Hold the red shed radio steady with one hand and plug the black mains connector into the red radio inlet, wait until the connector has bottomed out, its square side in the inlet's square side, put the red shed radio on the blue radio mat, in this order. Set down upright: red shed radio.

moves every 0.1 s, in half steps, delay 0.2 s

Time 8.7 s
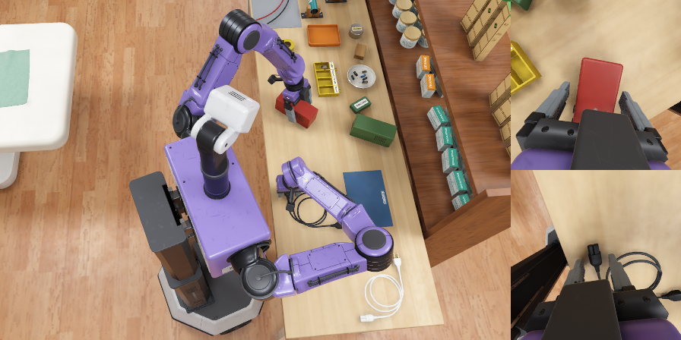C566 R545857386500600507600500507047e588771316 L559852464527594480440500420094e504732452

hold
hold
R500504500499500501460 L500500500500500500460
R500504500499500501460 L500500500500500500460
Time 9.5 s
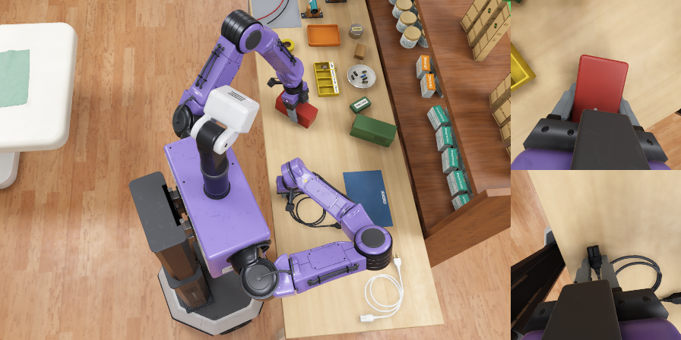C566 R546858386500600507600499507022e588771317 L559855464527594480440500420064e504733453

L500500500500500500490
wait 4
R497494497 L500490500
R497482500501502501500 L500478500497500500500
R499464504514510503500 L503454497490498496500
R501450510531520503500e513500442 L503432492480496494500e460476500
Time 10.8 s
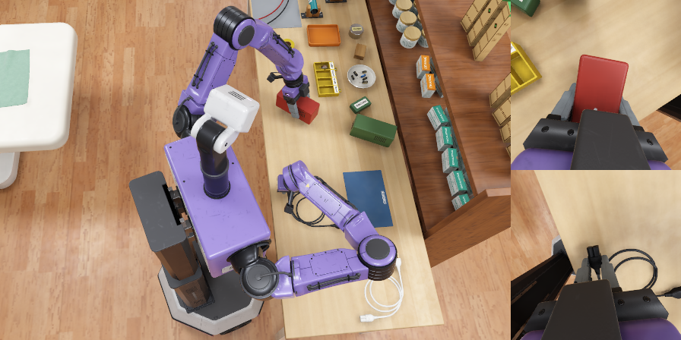C566 R546849388499597526600502494022e590772304 L560842462531589467442491419064e494728454

R527450547561534521500 L535388451434494487500
R530452547561532524500 L542394441432496489500
R534456548559530525500e490584428 L550402428431498490500
R537458548559528528500 L555412422431500490500
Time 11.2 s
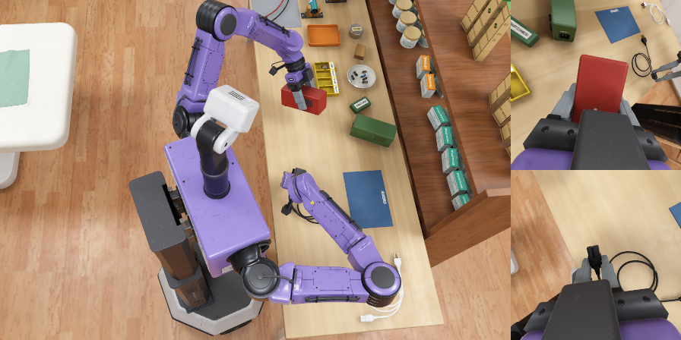C566 R550840395499582558596518476022e591780290 L564823455540568438443465425064e485732462

R540460551561526530500 L559424418431502493500e517558542
R541460550561522533500 L564434417431502493500e532564538
R542460545562520534500 L567446411432504494500e549570533
R544462538561516535500 L568454410432506494500e559578525
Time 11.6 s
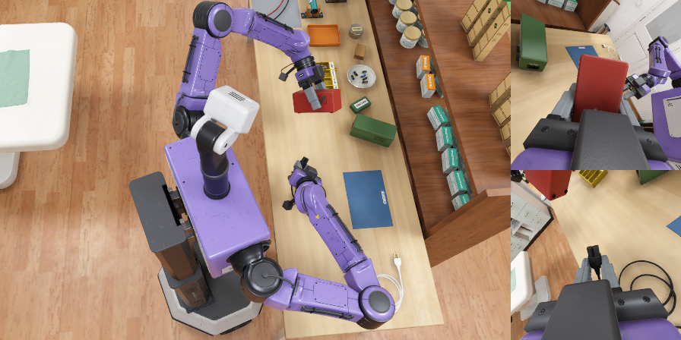C566 R556832404499556583586543472022e588796280 L574808442542536416441441445064e486741469

R542462528557514534500 L569462411431508496500e574586517
R538466521551510531500 L567468414432510497500e582590506
R528472514538506524500 L561476419438512497500e582590497
R520482508527504516500 L554482429445510496500e578584487
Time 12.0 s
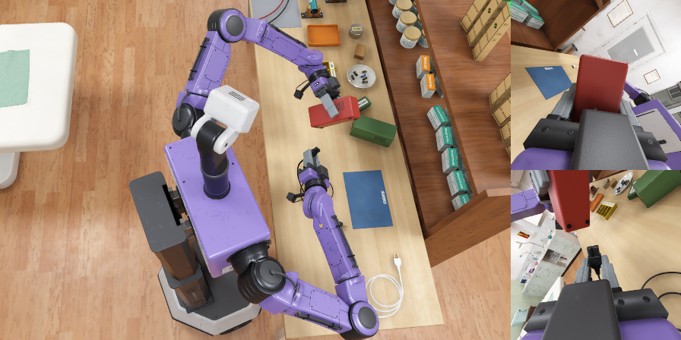C566 R563825411499525597572568483022e580813275 L586800426538498408437426475064e498755473

R510490504 L540488446458508497500
R504496501 L527492465470506499500
R500498500501500501500 L513494482
hold
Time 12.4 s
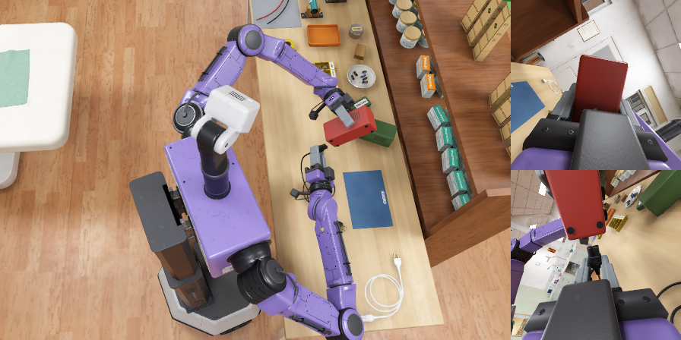C566 R567822412500510600565576493022e576820274 L595798415532469410435424503064e509767470

hold
hold
hold
R504496501503498500500
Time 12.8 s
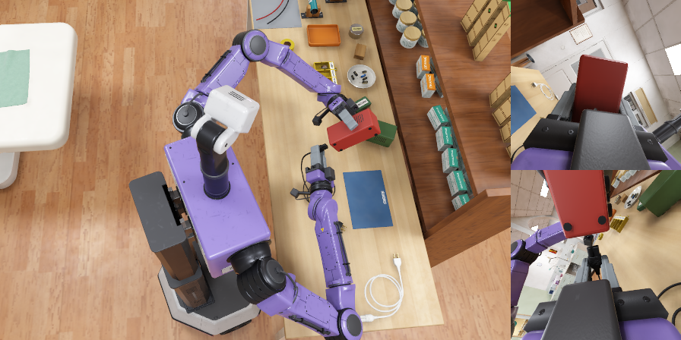C566 R567822412500510600564576493022e576820274 L596797414531466411435424507064e510768470

R508490503504494501500
R513486504504492501500
R514484503506492503500
R514486503504494501500
R510490504
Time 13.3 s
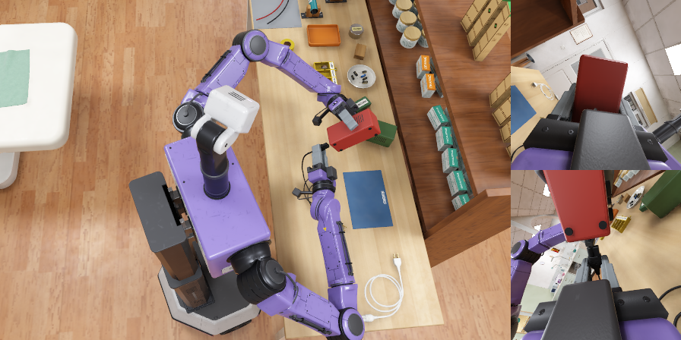C566 R569821413496507600564577497022e578817274 L596797414531466411435424507064e510768470

R507494504
R506494506
R504494504
R506494503
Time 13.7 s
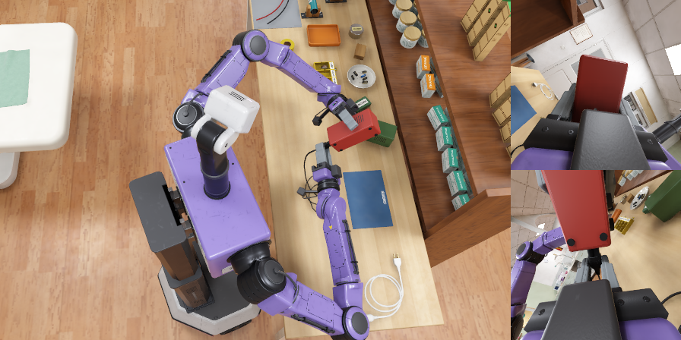C566 R571819414494506600564577499022e579815275 L596797414531466411435424507064e510768470

R507492501
R511490500
R513488501
R514486503
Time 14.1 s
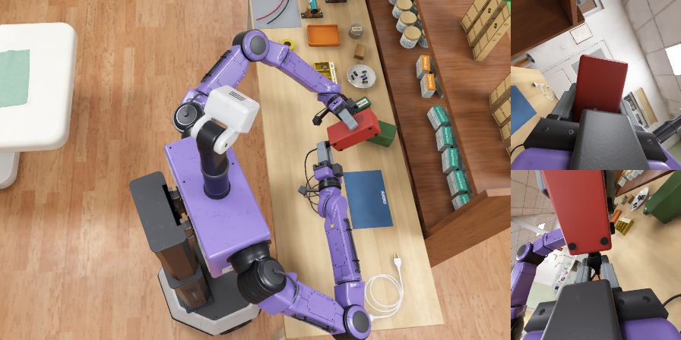C566 R572818414494506600564577499022e580813275 L596797414531466411435424507064e510768470

R517484503
R517484503
R520484503
R520482503
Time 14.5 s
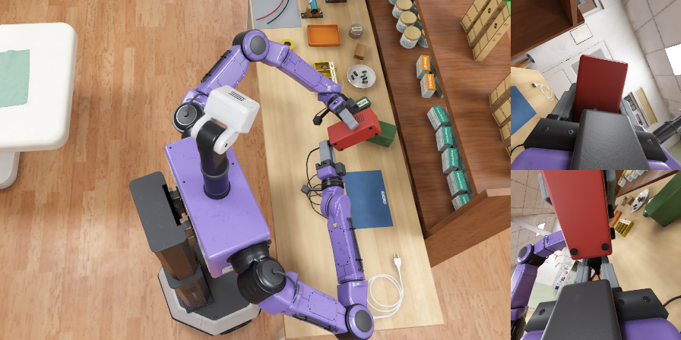C566 R573816414494506600563577499022e582810276 L596797414531465412435424507064e510768470

R521482504
R518484504
hold
R511490503
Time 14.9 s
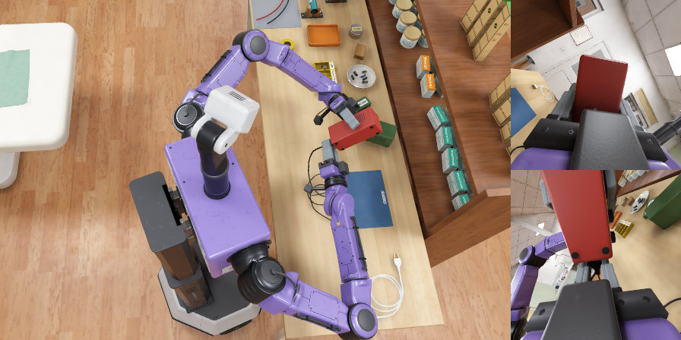C566 R575815414493507600564577499022e583807276 L597796414532465412435424506064e510768470

R503498500
R493506499
R487510499
R487510499
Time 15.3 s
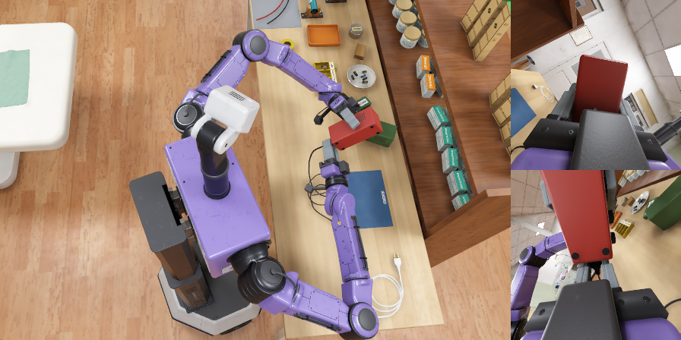C566 R575815414493507600564577499022e582809276 L597796414532465412435424506064e510768470

R489506500
hold
hold
hold
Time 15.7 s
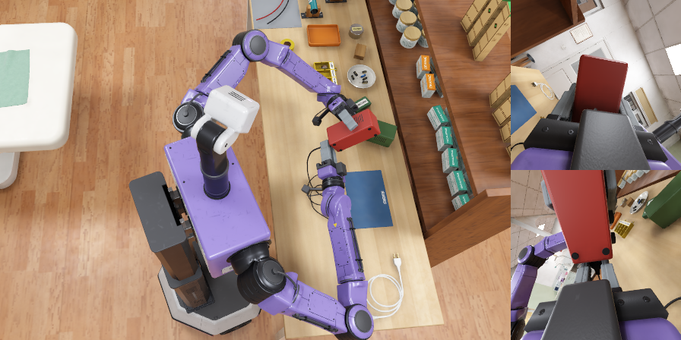C566 R574816414495506600564577499022e581812275 L596798414531466411435424507064e510768470

R499500499
R500496500500498500530
R501496501
hold
hold
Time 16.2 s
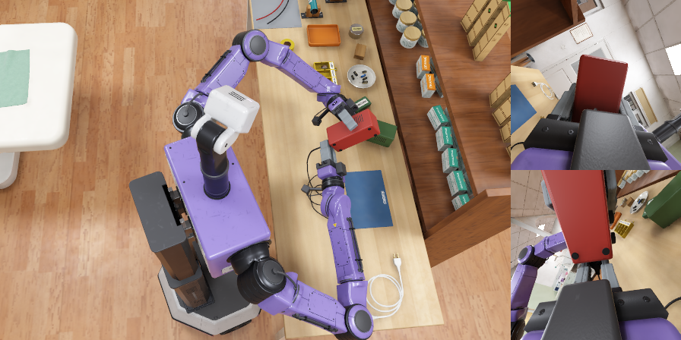C566 R574816414495506600564577499036e581811276 L596797414531466411435424507064e510768470

R499500496
R496502479
R493504459
R479516436
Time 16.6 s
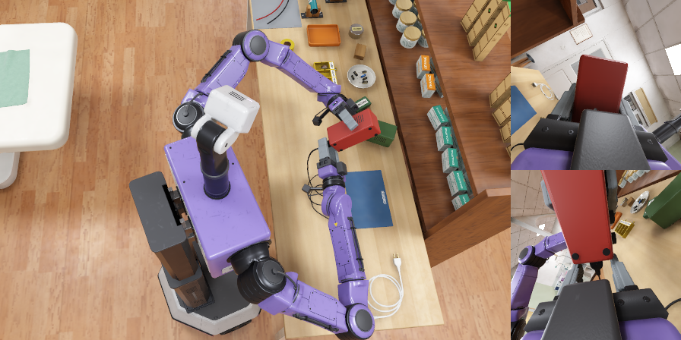C566 R574816414494506600564577499052e581811275 L596797414531466411435424507064e510768470

R468524425
R469524441 Le487520513
Le477540523
R493504493 L500498500e469556528
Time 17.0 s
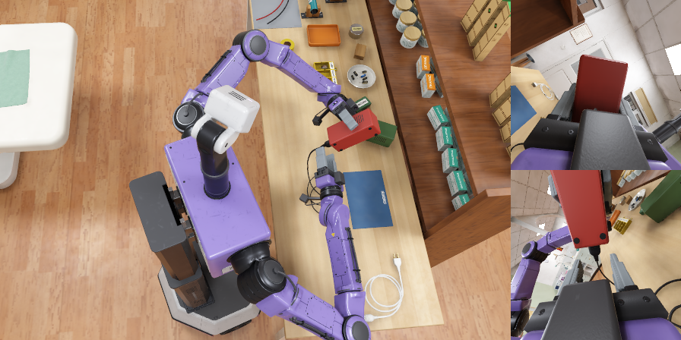C566 R570819404494506600564577499052e575812264 L596797414531466411435424507064e510769470

Le469560525
Re500502500 Le470562521
Re500500500 Le472560517
Le473560513
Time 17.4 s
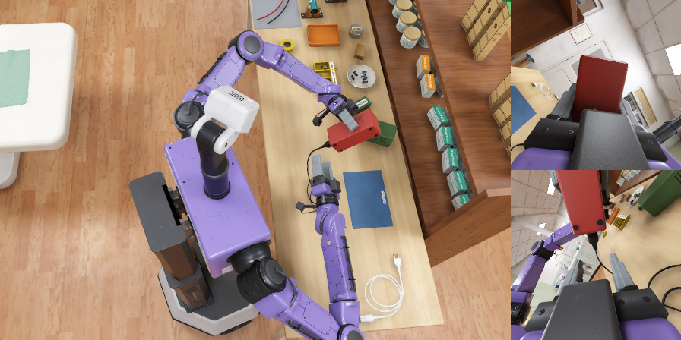C566 R569820402494506600564577499052e574812263 L596797414531465411435424507064e505779475

Le477558508
Le475562506
Le479562501
R496502496 L500498497e486556497
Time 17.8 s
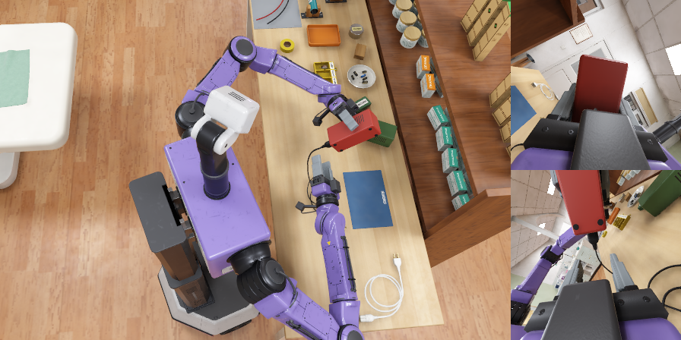C566 R569820401494506600564577499052e574812263 L596797413531466411435424507064e501789477

R479516476 L506502486510498499500e499530496
R462530456 L516506470524496496500e510500496
R458536452 L528514446542496492500
R465526462 L538520428558496487500
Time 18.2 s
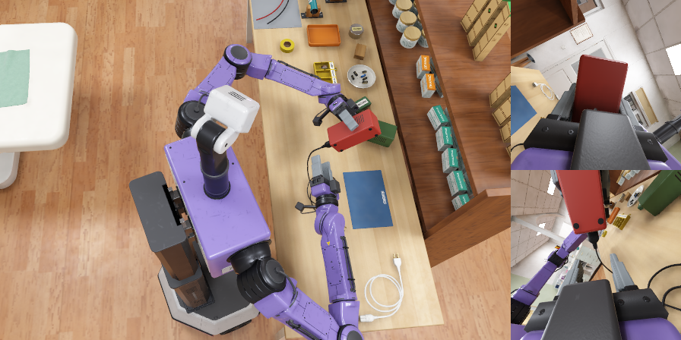C566 R567822400494506600564577499052e571814260 L597798413531468411435424504064e499796476

R480514480 L544530422565496486500
L545538424569498484500
R497502500 L544546428569502484500
L541550431569506484500
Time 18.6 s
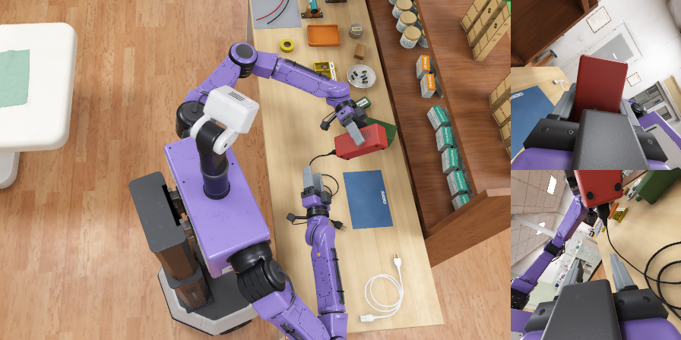C566 R562826393494506600564577499052e566816255 L603802401532497405429432479064e507787473

R499500499 L537558435571508486500
L534564438569512487500
L531572446569514487500
L527578453568518489500
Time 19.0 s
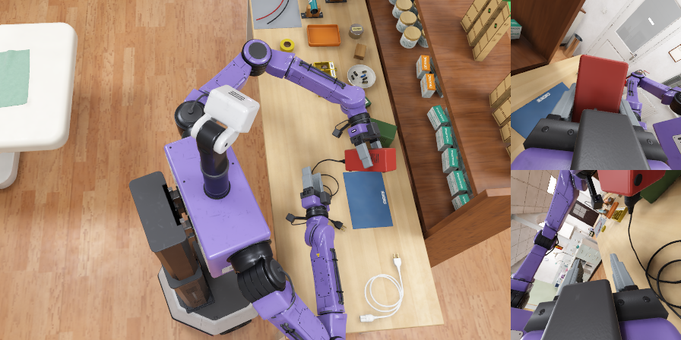C566 R562826394494506600564577499052e566816255 L611812388530532410423453458064e518776465

L523582460568520492500
L518586467568524492500
L514590472568526494500
L510592479566528496500
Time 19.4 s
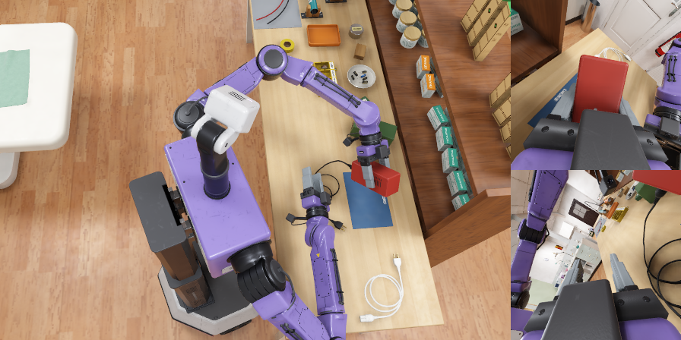C566 R562826394494506600564577499052e566816255 L615826380523564427415477453064e530767450

L508594486565530500500
L506590492561530501500e540522395
L503576497545524503500e528532421
L500558500527514501500e517532455
